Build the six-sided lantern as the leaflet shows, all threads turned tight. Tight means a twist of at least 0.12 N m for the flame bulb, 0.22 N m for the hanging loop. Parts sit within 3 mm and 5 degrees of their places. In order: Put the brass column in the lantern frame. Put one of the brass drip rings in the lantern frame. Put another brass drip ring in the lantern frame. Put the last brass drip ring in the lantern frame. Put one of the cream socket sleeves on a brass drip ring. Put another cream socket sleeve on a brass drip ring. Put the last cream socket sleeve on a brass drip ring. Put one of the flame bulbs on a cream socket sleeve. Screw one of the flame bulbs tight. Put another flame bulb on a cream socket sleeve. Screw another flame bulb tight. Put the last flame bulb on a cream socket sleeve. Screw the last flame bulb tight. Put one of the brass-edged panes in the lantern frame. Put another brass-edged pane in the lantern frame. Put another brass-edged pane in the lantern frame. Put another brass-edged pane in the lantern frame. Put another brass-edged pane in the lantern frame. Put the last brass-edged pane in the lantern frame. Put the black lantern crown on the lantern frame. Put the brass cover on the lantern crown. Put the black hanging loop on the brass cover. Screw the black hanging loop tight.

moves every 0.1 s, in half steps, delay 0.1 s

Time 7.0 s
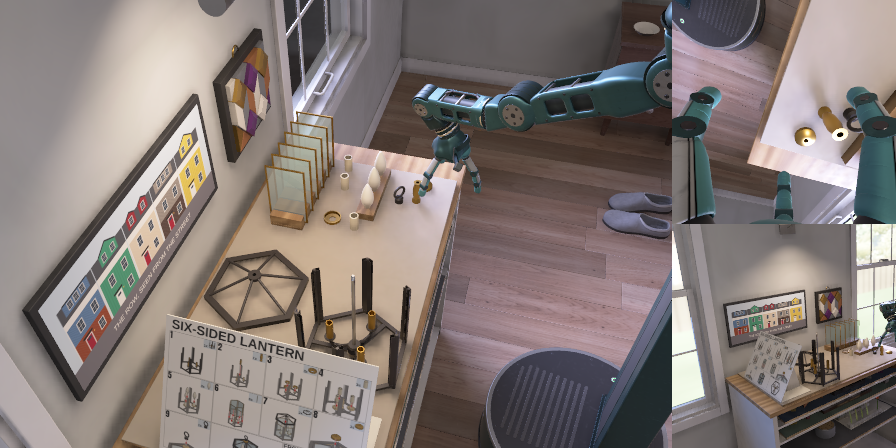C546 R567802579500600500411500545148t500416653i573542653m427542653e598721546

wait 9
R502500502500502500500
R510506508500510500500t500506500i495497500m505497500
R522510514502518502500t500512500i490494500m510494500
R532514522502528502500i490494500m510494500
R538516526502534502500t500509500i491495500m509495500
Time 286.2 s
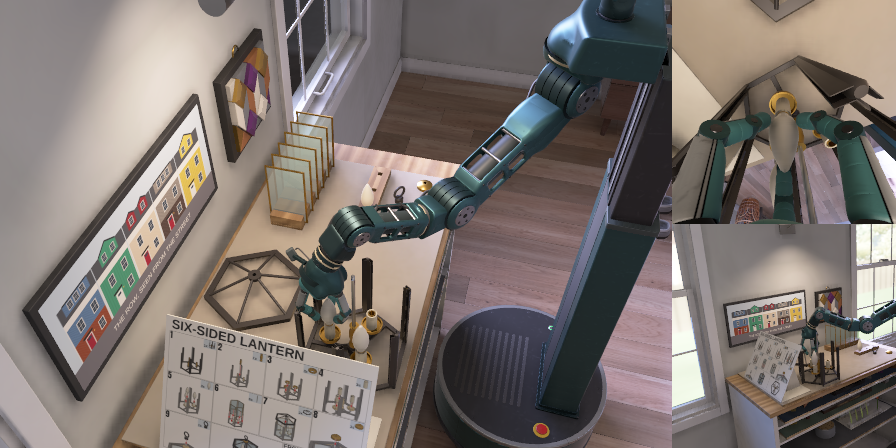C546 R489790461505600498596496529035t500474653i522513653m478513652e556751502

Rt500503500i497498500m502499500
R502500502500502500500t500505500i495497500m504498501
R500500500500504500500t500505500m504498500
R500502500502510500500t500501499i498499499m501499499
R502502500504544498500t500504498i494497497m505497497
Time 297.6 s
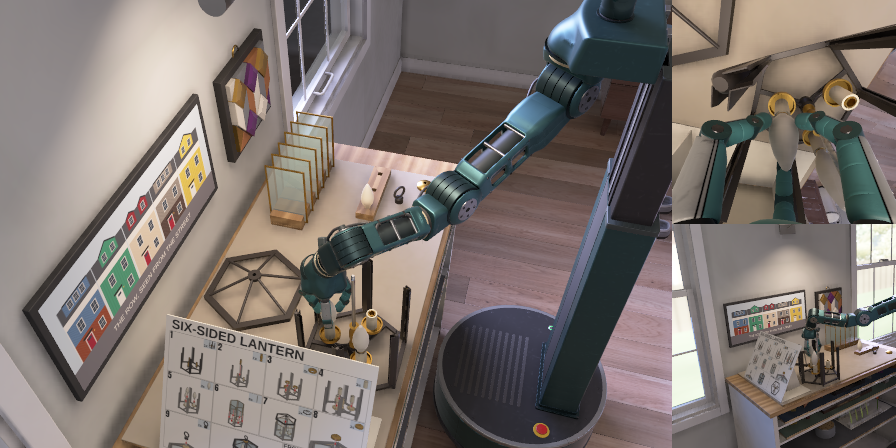C546 R489790461505600498587495452034t500474653i521512652m477513652e554739494

Rm496503500
Rm497501500
Rm499500500
R500486500
R500464500m501499500
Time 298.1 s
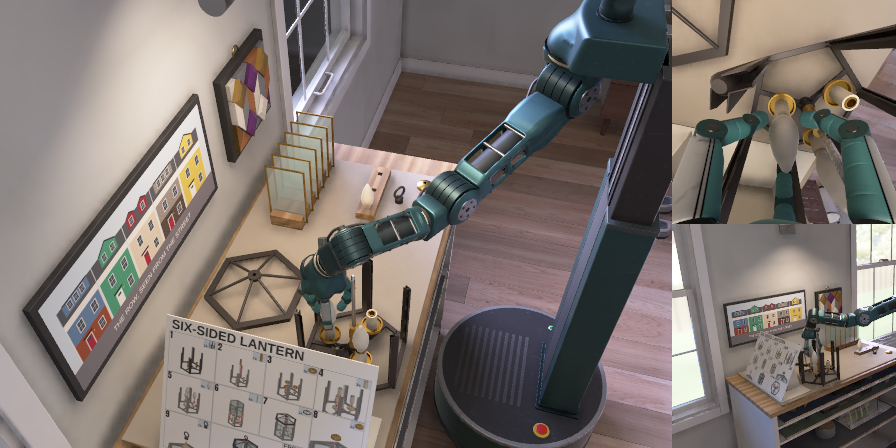C546 R489790462505600498587495452043t500471653i525515652m474515652e554739494

R500436500
R500414500
R502404504
R502404514500502500500
R504426538498502500500
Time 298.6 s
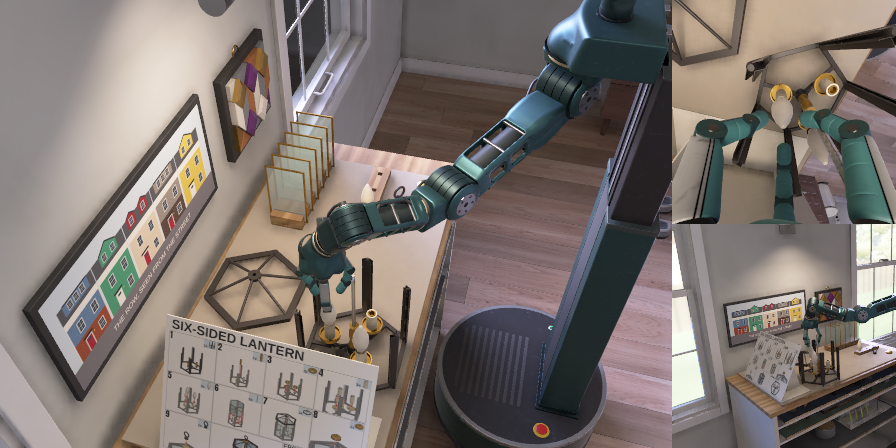C546 R490770462505600498587495452042t500471653i525515652m475515652e552732492

R510462570496502498500
R509498594498504496500
R505520600500506496500
R503532598500508498500
R505536594502508498500
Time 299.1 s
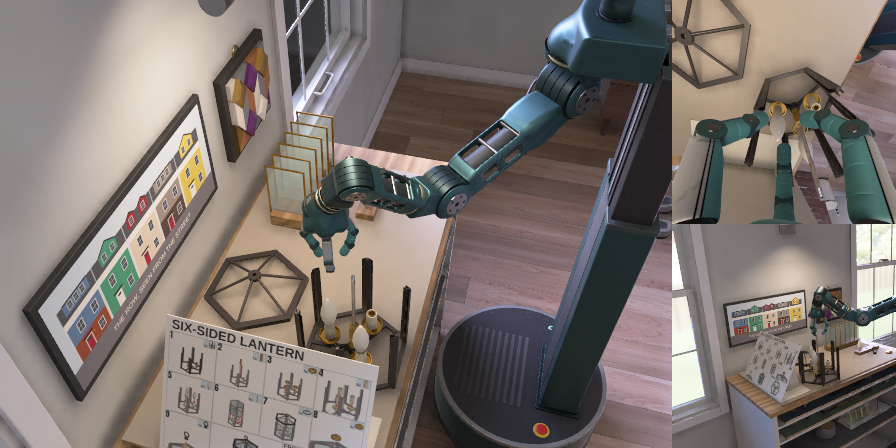C546 R492765483505600496585493448042t500471653i525515652m475515652e551746505

R507536590502508496500
R509534582502508496500
R510526560502506496500
R504512528
hold
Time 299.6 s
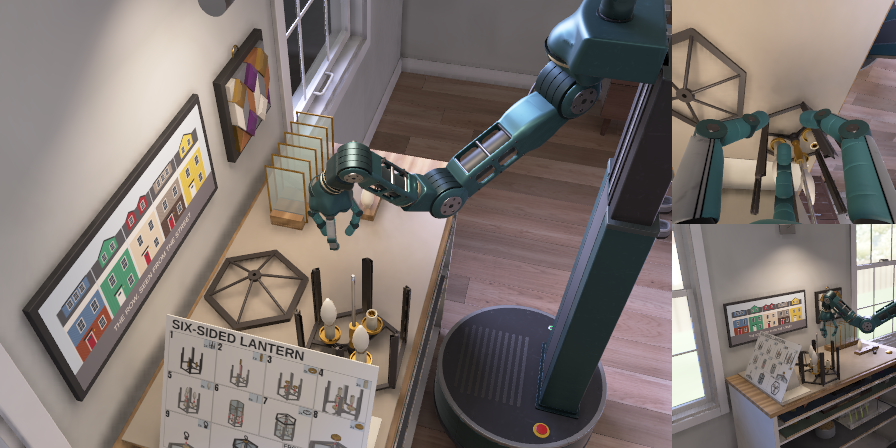C546 R494774503508600496581491442042t500471653i525515652m475515652e552755515

R500500498
hold
R500496500
R500484500e500484498
R500466500e500468498
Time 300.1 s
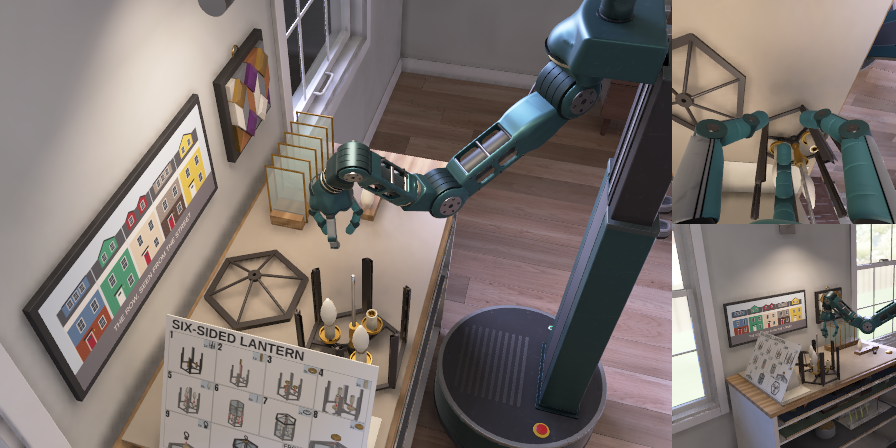C546 R494773503508600496581491443042t500471653i525515652m475515652e552754515

R500454500e498456498
R500452500e498456498
R500456500e500458498
R500460500e502460500
R500460500e502460500
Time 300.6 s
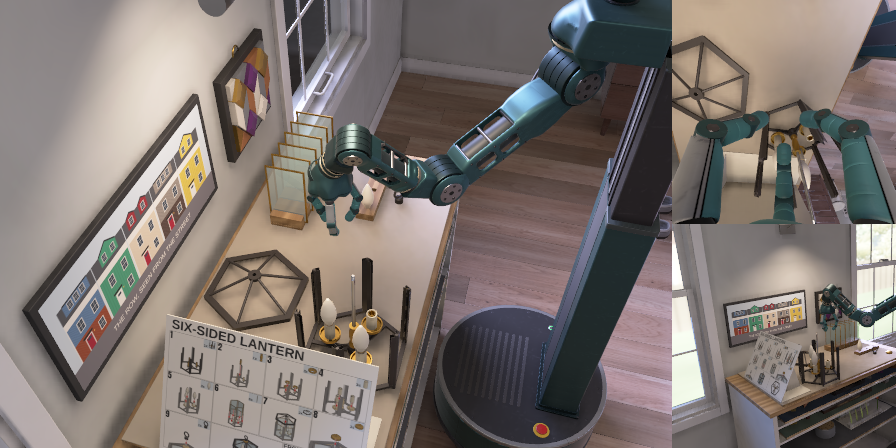C546 R494761503508600496581492443042t500471653i525515652m475515652e552742515

R502460500e502460500
R502470500e506466500
R500486500e506480502
hold
hold
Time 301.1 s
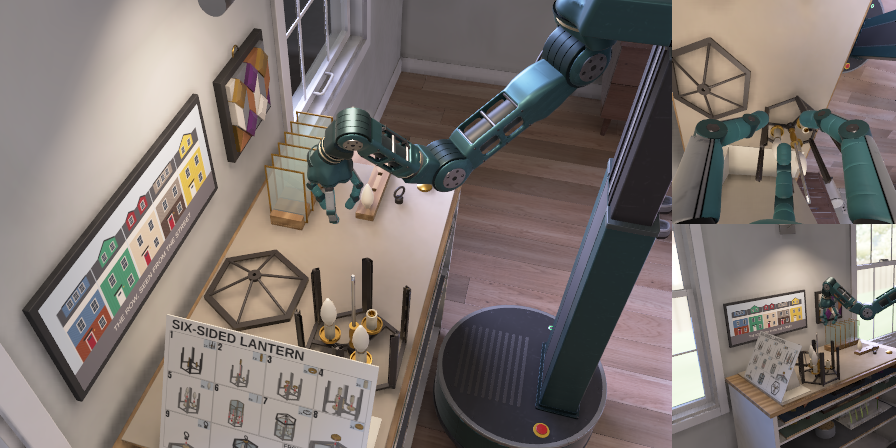C546 R495754503508600496581491443042t500471653i525515652m475515652e553735515

hold
hold
R504510522502504502500t500498500i501501500m498501500
R510522548502508502500t500497500i503501500m497502500
R516534572500510502500
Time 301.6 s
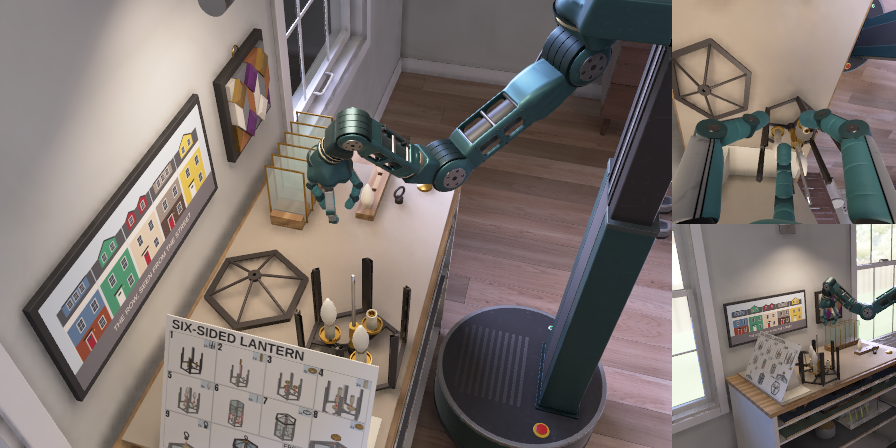C546 R495755506507600497580493441043t500470653i526515652m474515652e554738517

R517542588500512504500
R519546594502514504500
R521544592502514504500
R523544592504514504500
R523544592504512504500
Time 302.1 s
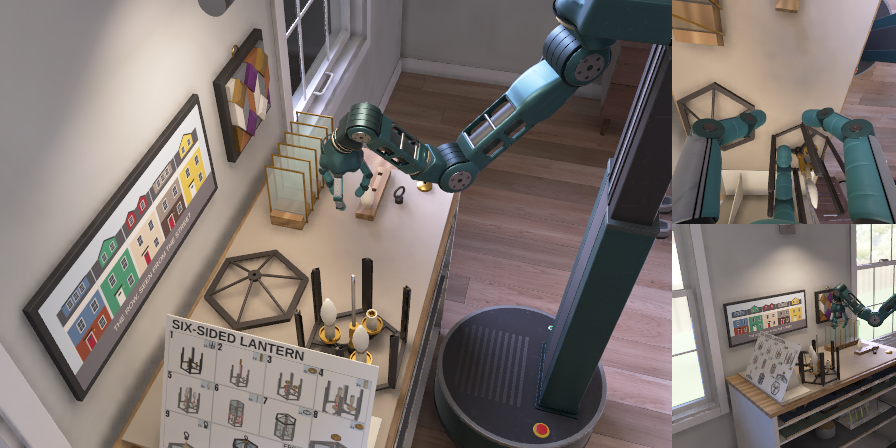C546 R501768532503600498572496431048t500468653i528516653m472516652e563751531

R523542594504512504500
R523542594504512506500
R525542594504514506500
R527542590504512504500
R527544586504512504500
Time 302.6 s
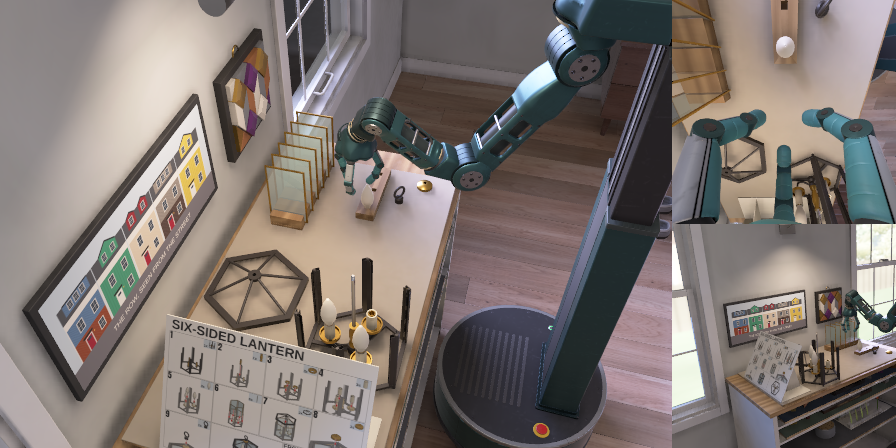C546 R508780558498600501563502423048t500468653i528516653m472516652e575760542

R528548578504510506500
R524548560502506504500
R516546538502504502500
R508540518
R502532506
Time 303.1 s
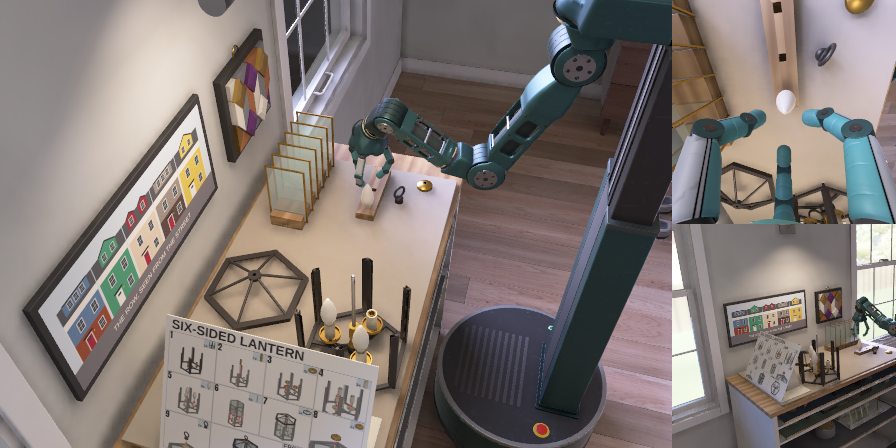C546 R514791571495600502559505419048t500468653i528516653m472516652e585765547

R500518500
R500506500
hold
hold
R500534502
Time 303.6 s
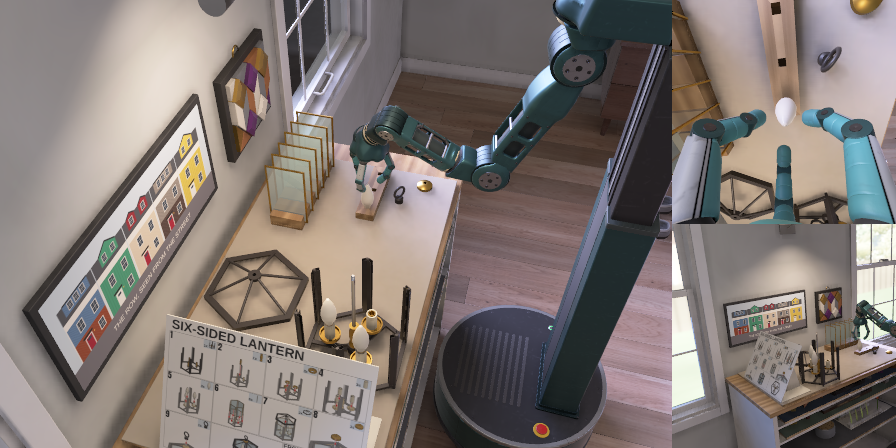C546 R514794572495600503559505419048t500468653i528516653m472516652e586766546

R500566502498500502500
R502566502
R500546500
R500532500
R500522500
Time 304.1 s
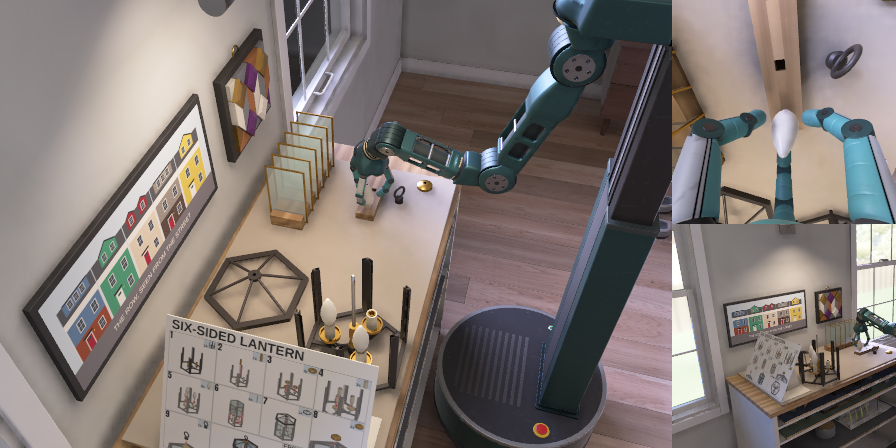C546 R514808572495600502559505419048t500468653i528516653m472516652e590767546

R500512500
hold
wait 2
Rt500506500i496497500m504498500
hold
Rt500506500m504498500
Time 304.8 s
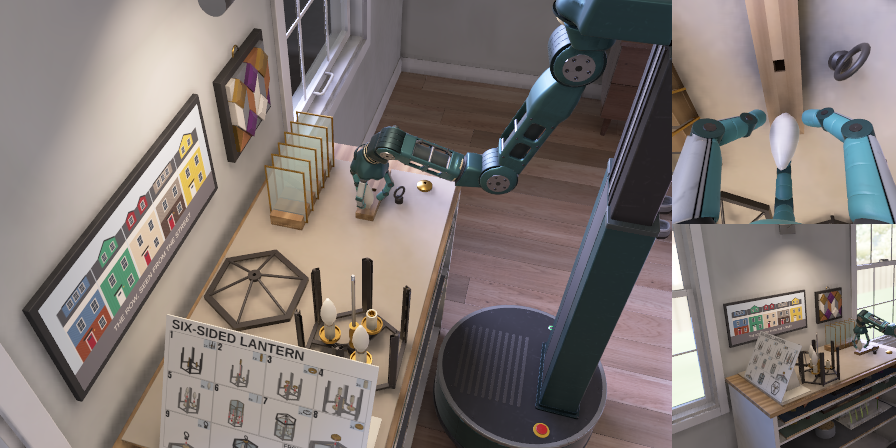C546 R514810572495600502559505419044t500470653i527515653m473516652e591767546

Rt500506500i496497500m504498500
Rt500506500i496497500m504498500
Rt500506500i496497500m504498500
Rt500506500i495497500m504498500
Rt500503499i498499499m502499499
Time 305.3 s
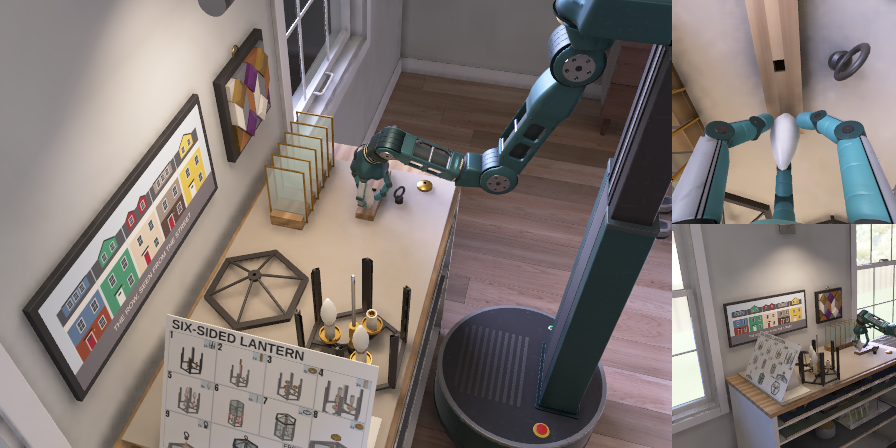C546 R514810572494600502559505419031t500479654i521512653m478513653e591767546

Rt500505497i493496497m507496497
Rt500508495i489494494m511494494
R500486500t500509495i488493494m512493494
R500460500t500509496i489494495m511494495
R496434492500496500500
R492416480500492498500
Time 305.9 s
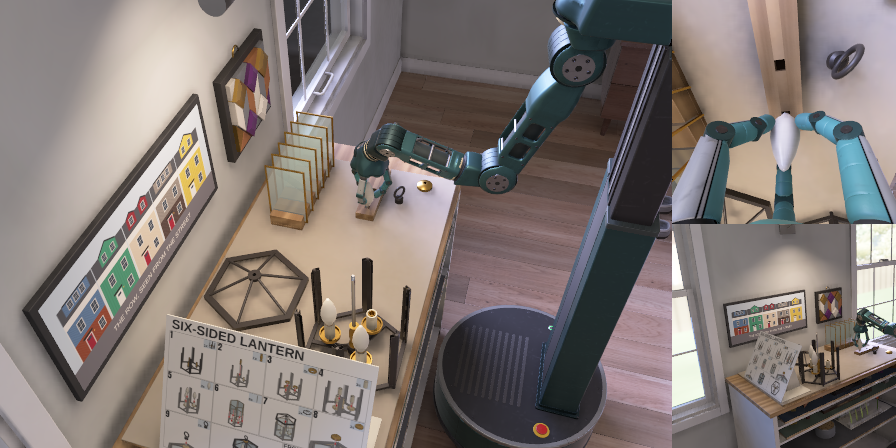C546 R514804572494600502559505419029t500480652i520512652m479512652e589767546

R486414458502486496500
R482426434502476496500
R481440416500470496500
R481446408498470496500
R483450406498470498500
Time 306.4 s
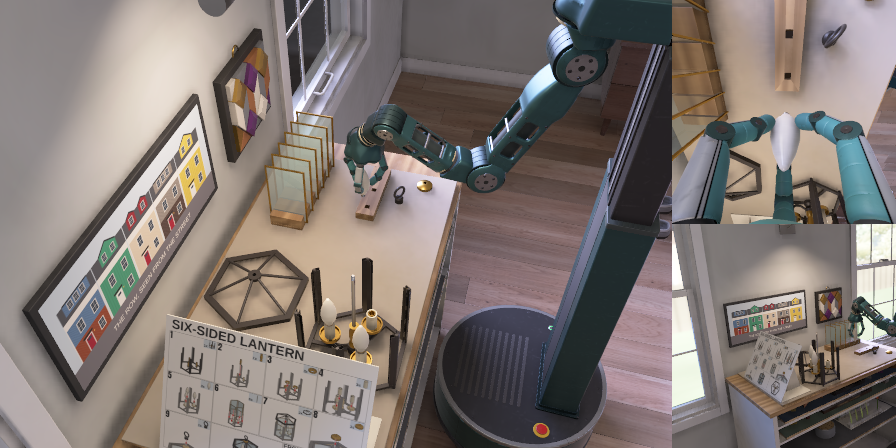C546 R509784556496600502574504433029t500480652i520512652m479512652e579762541

R487452404498468498500
R491456404498468498500
R493456404498470500500
R495456402498470502500
R497456400498470502500
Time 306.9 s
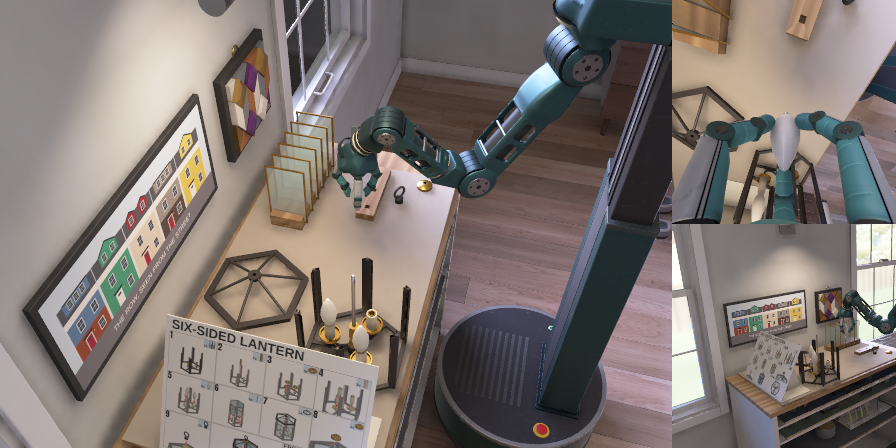C546 R506772530497600500590503456029t500480652i520512652m479512652e571757531

R501458402496468502500
R505458402496468502500
R507458402498468504500
R511462400498468504500
R517468398498468502500
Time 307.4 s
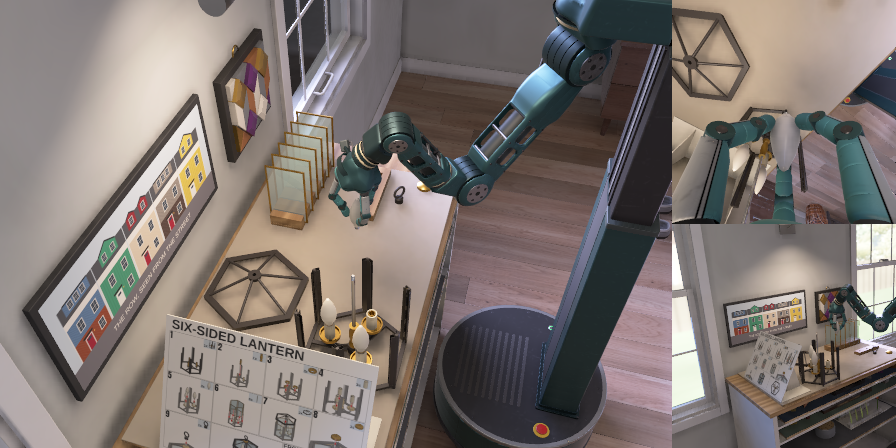C546 R506760503494600498599505485029t500480652i520512652m479512652e567751518

R519478398498468502500
R523494398498466500500
R525514402500464498500
R523538412502466500500
R518562428502470500500
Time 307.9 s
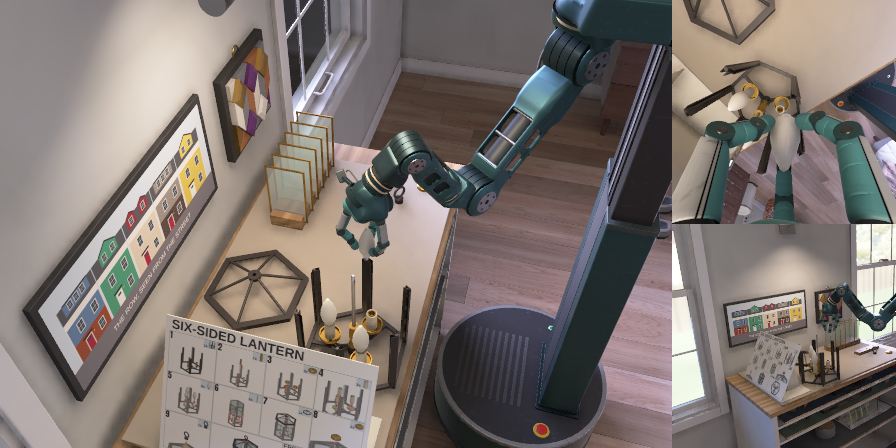C546 R511760473495600497598505520029t500480652i520512652m479512652e570749507

R512572454500480500500
R504568482
R500558498498498500500
R500544504
R500526502
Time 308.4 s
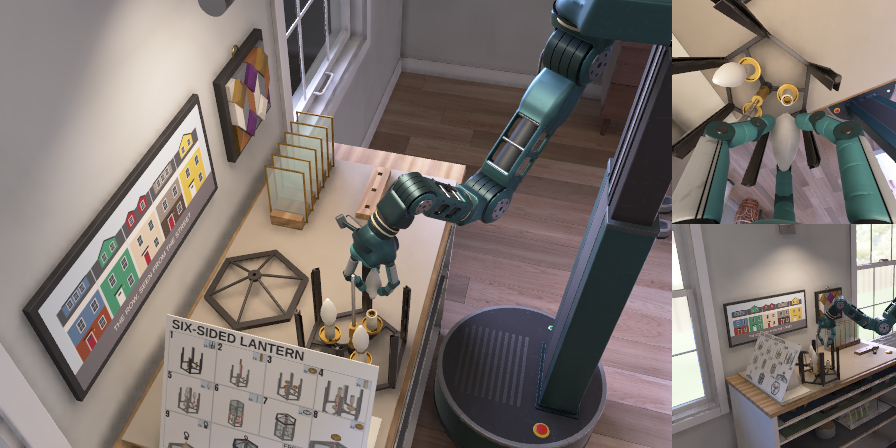C546 R513776467496600497596505529029t500480652i520512652m479512652e576754509

R500512500
hold
hold
hold
R498518504
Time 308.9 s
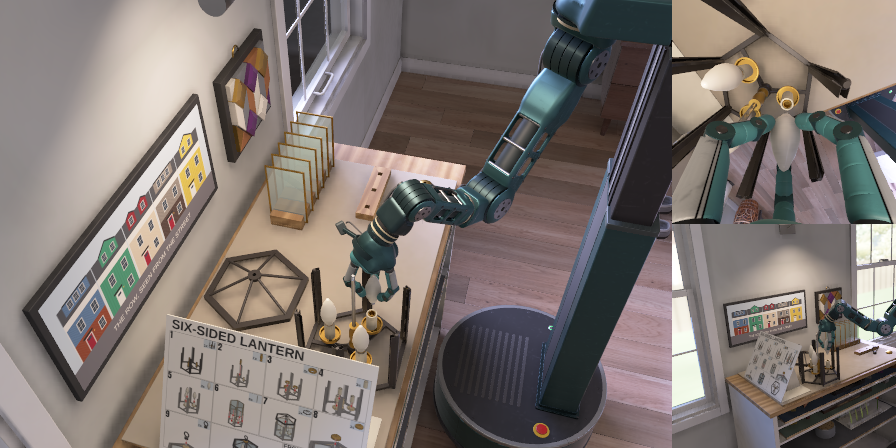C546 R513778467496600496596505529029t500480652i520512652m479512652e577754509

R498536504
R500538502
R500530502
R500522500500500500500
R500516500
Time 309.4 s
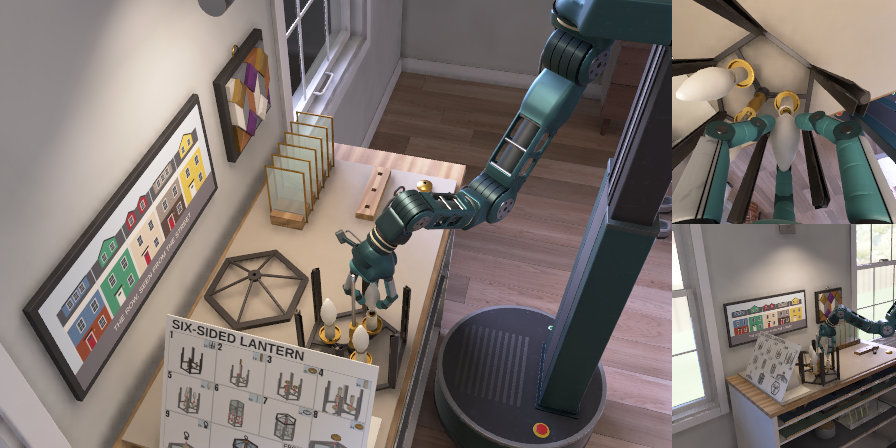C546 R512786467496600496596505529029t500480652i520512652m479512652e579757512

R500512500
R500510502
Ri488495495
hold
hold
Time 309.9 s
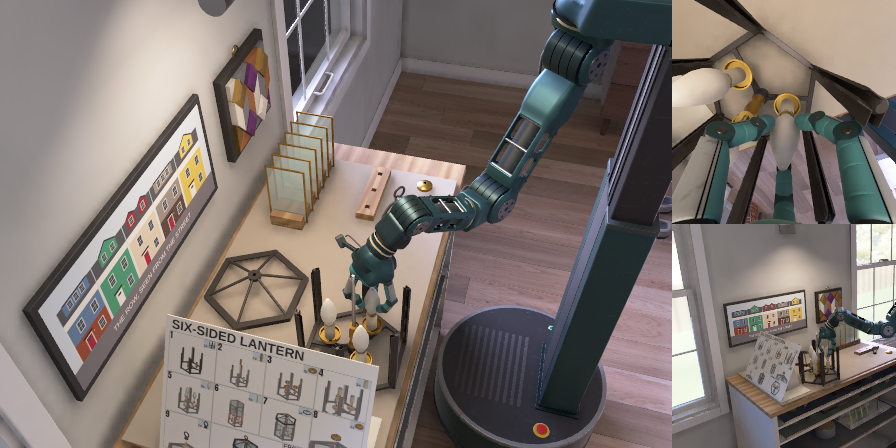C546 R512789467496600496596505529029t500479652i520511652m479512652e580757512

R500500502500542498500
R502500502498584496500
R502500502498602496500
R502500502498604496500t500508497i489495495
R502500502498604498500
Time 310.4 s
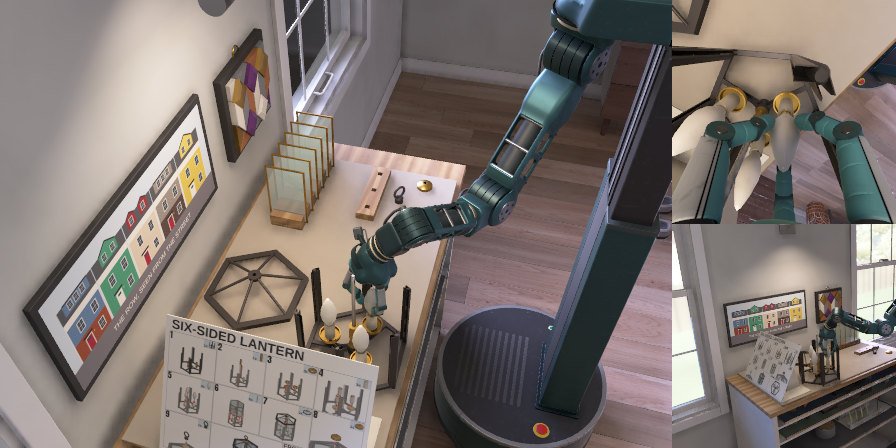C546 R513789468497600497592501461029t500479652i520511652m478512652e577752505

R502500502498596498500
R500500502498558498500i489495495
R500500502500522500500i489495495
Ri489495495
Ri489495495m512493495
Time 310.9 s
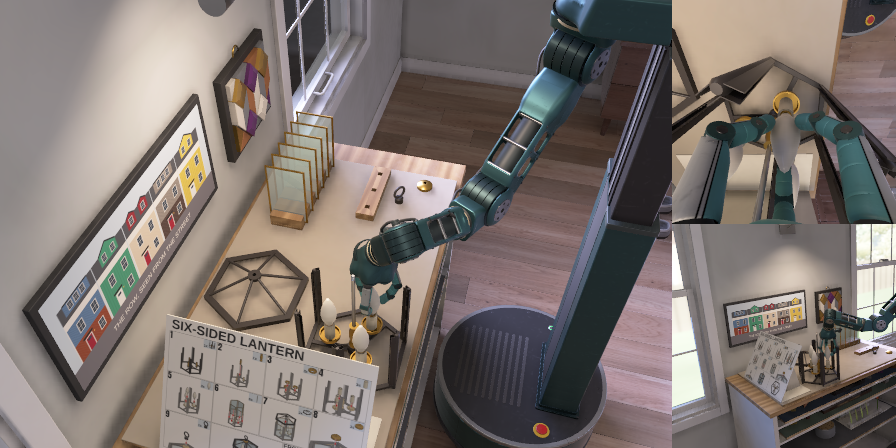C546 R513789468496600497565501424029t500480652i520511652m478513652e573747500

Rt500506498i492496497m509495497
Rt500502499i497499499m503498499
R500500500498498500500t500499500i501500500m499500500
Rt500499500m499501500
R502502498500492500500t500498500i501501500m499501500
R502502496502458502500
R500500496502422504500
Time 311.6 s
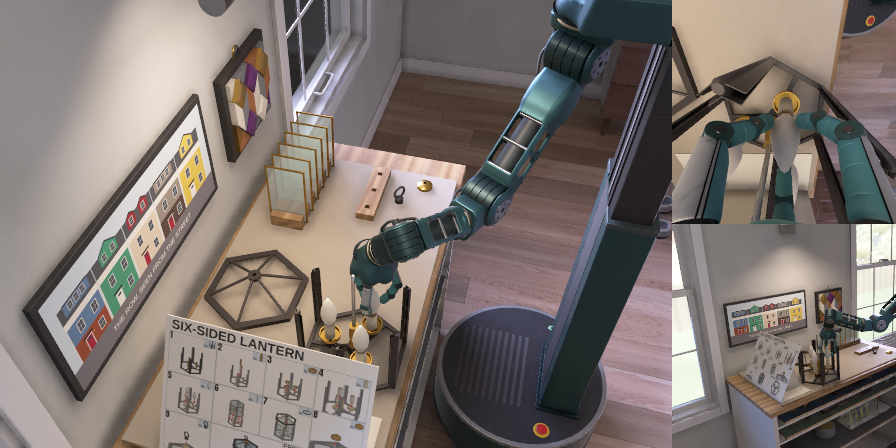C546 R513789468496600497570500429033t500477652i521512652m476514653e575748501

R500500500502402504500
R500500502502398504500m501499500
R500500502504398504500t500501499m502499499
R500500500504404504500i499500499
R500500500502440502500t500502499i499500500
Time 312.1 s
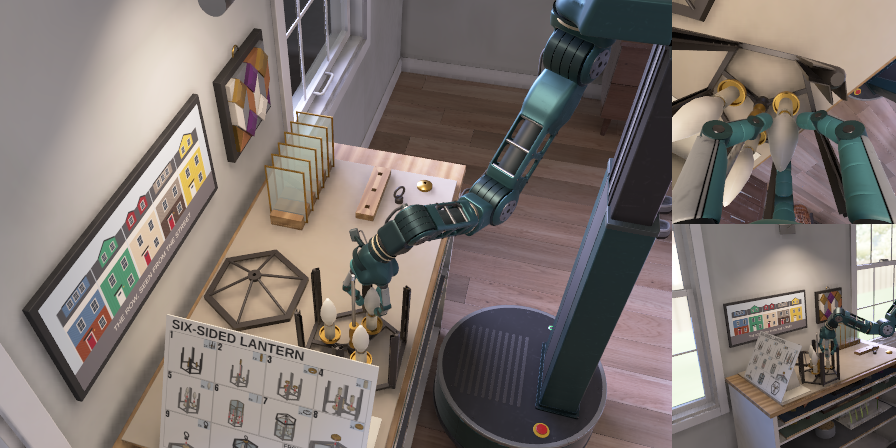C546 R513789467496600497599504511034t500476652i522513652m477513652e580757511

R500500500500478502500
hold
hold
R502500502500502498500t500499500i498499500m499500500
R502500502500504498500i496498500
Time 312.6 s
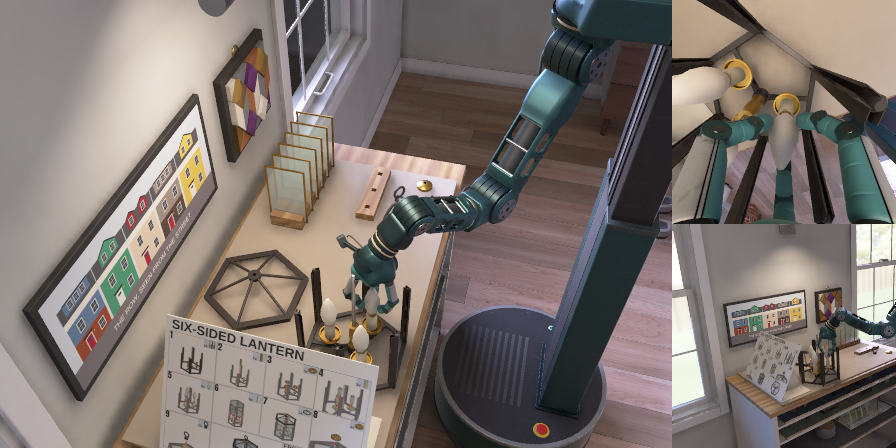C546 R513789467496600497596505528033t500476652i521512652m477513652e580757512

R500500500
R500500500500510500500i501500500
R500500500498542498500t500503499i497498498m504498499
R500500498496576498500i496497498m505497499
R500500498498596498500t500504499i495497498m505497498
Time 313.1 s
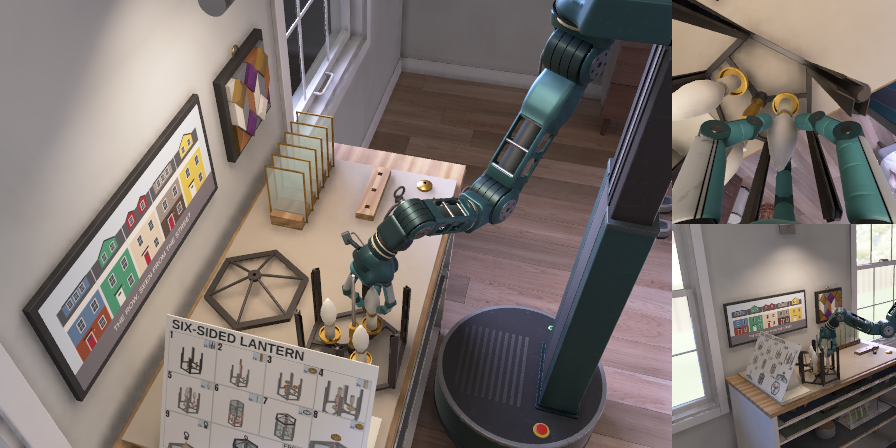C546 R513789467496600496599504489031t500476652i520511652m478513652e580756509

R500500498498602496500t500504499i494497498m505497498
R500500500496604496500t500505498i493496497m506497497
R498500500498596498500t500505498i492495497m507496497
R498500500500560498500t500506498i491495496m508495497
R498498500500522498500i490494495m509495496
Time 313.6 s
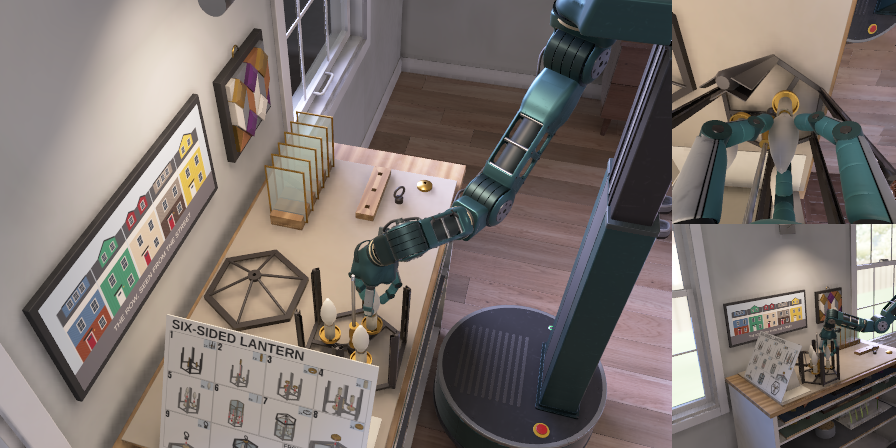C546 R513789467496600497567501425030t500477651i519511652m479512652e574747500

Rm509495496
R498500500t500506497
Rt500505498i492496497m507496497
Rt500502499i497499499m502499499
R498500500500498500500t500499500i501500500m499500500
Rt500498500i501501500m499501500
R498500500500492500500m499501500
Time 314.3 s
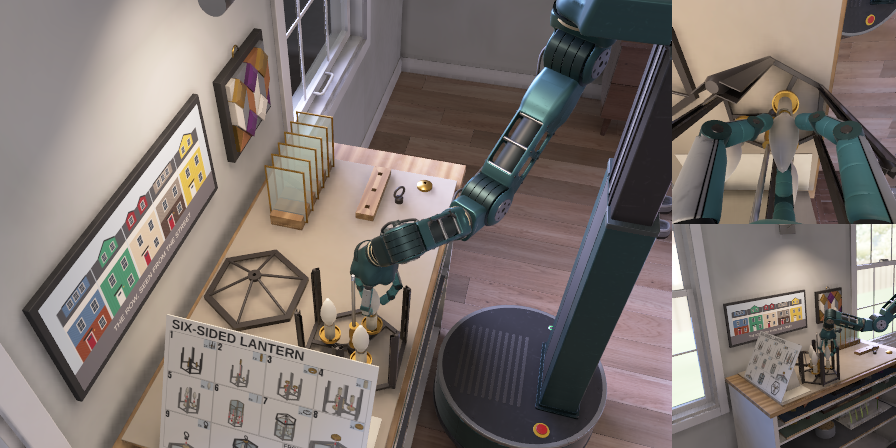C546 R513789467496600497566500425033t500476651i521512652m478513652e573747500

R500500500500458502500
R500502500502422502500
R502502502504402504500m501499500
R500500502502398504500
R500500502502398504500
